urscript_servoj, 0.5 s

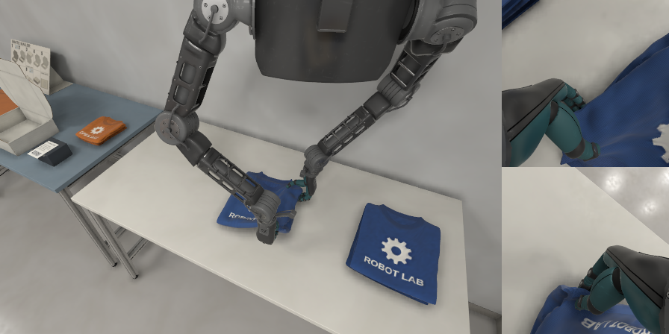R joints 11 30 -79 86 30 -59 85, 153 -76 870, -67 26 -69, 65 -23 -72, 4, tips 14 30 126, 22 49 125, 5 49 126, -13 49 122. L joints -38 11 -49 79 -22 -43 132, -66 -3 840, -24 -66 -72, -25 -67 70, 60, tips 15 -11 124, 21 -85 126, 4 -88 126, -12 -83 121. Torso joints 700. Base. Camera 746 -105 1745, -72 -8 -69, -10 99 0
servoj([0.1905, 0.5202, -1.3750, 1.4930, 0.5178, -1.0351, 1.4804]) # right
rq_move(245) # right
set_thumb([0.014, 0.030, 0.126]) # right
set_index([0.022, 0.049, 0.125]) # right
set_middle([0.005, 0.049, 0.126]) # right
set_ring([-0.013, 0.049, 0.122]) # right
servoj([-0.6661, 0.2005, -0.8568, 1.3706, -0.3926, -0.7489, 2.3022]) # left
rq_move(95) # left
set_thumb([0.015, -0.011, 0.124]) # left
set_index([0.021, -0.085, 0.126]) # left
set_middle([0.004, -0.088, 0.126]) # left
set_ring([-0.012, -0.083, 0.121]) # left
set_torso([0.700])
set_base([0.000, 0.000, 0.0000])

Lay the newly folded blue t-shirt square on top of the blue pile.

servoj([0.1916, 0.5213, -1.3744, 1.4959, 0.5201, -1.0376, 1.4796]) # right
rq_move(255) # right
set_thumb([0.020, 0.075, 0.104]) # right
set_index([0.018, 0.027, 0.114]) # right
set_middle([0.005, 0.036, 0.119]) # right
set_ring([-0.012, 0.047, 0.122]) # right
servoj([-0.6435, 0.2182, -0.8911, 1.3654, -0.3764, -0.7487, 2.3307]) # left
rq_move(102) # left
set_index([0.022, -0.083, 0.125]) # left
set_middle([0.004, -0.086, 0.126]) # left
set_torso([0.699])
